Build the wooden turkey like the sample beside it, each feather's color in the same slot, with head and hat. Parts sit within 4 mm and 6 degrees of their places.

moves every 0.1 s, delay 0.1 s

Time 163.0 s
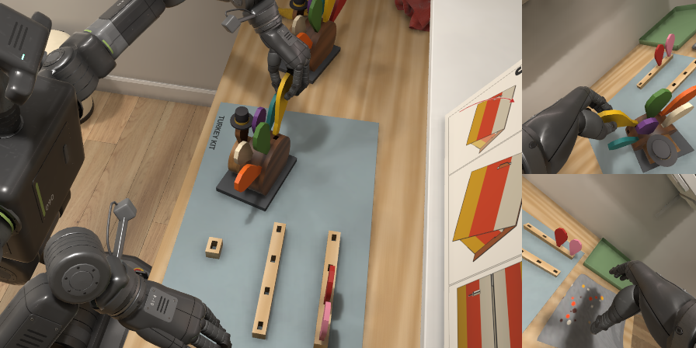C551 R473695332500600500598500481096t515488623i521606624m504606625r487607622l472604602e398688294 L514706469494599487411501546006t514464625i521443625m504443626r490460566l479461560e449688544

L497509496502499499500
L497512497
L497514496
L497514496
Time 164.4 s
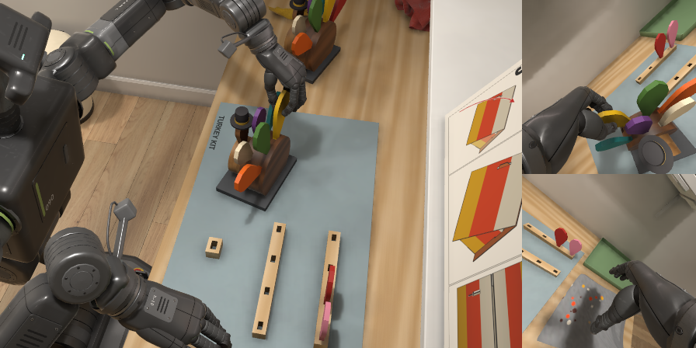C551 R473695332500600500598500481096t515488623i521606624m504606625r487607622l472604602e398688294 L513715467496599491411501545008t514465625i521442625m504442626r490460566l479461560e449690544

L501490502t500506500i500494500m500494500
L501483504t501511500i501488501m501490500
L503473506500499500500t501508500i502491501m502492500
L505463507501499499500i502496501e503484493
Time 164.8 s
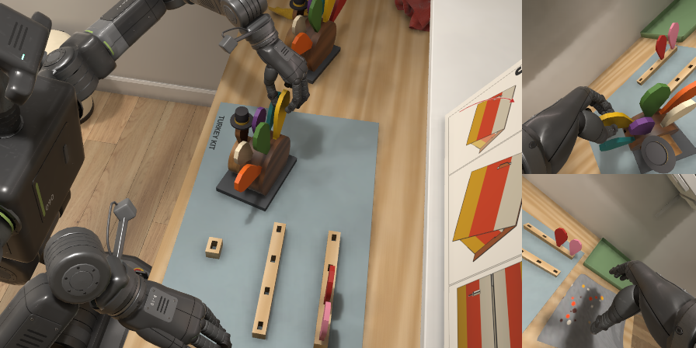C551 R473695332500600500598500481096t515488623i521606624m504606625r487607622l472604602e398688294 L514710468496599491410501544026t515473625i522433625m504433626r490460566l479461560e450688543

L508453502502498499500e507475486
L510449495503497499500e513472478
L512452482503497499500e518472470
L513460471503497498500
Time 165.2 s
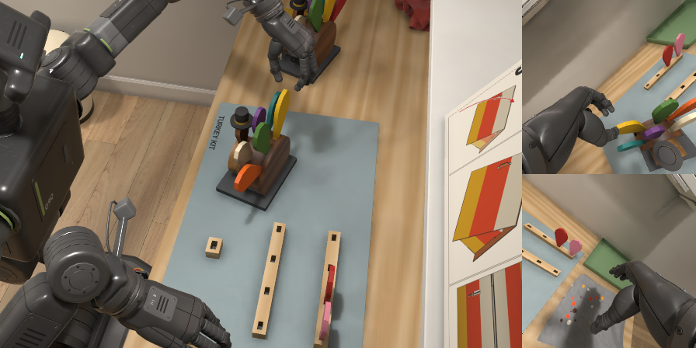C551 R473695333500600500598500481096t515488623i521606624m504606625r487607622l472604602e398688294 L518692468497600493409500541030t515475624i523431626m506430626r490460566l479461560e454678535

L513472459503497498500
L512482450503496498500
L511494445503496499500
L510502444503497499500e517485454
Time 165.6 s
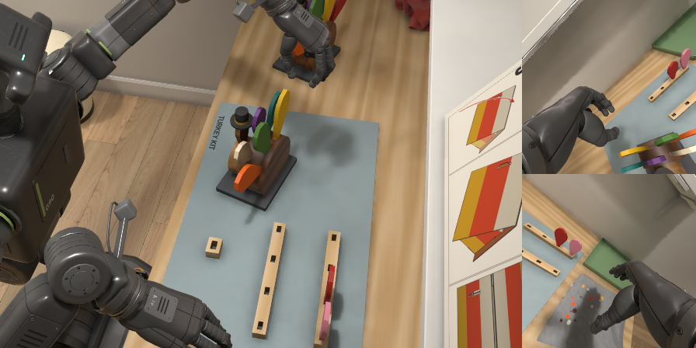C551 R473695332500600500598500481096t515488623i521606624m504606625r487607622l472604602e398688294 L523682450499600497407500537030t515475624i523431626m506430626r490460566l479461560e463668517

L509509445503497499500e514488455
L508513446503497498500
L507517448503496498500
L507521449502496498500
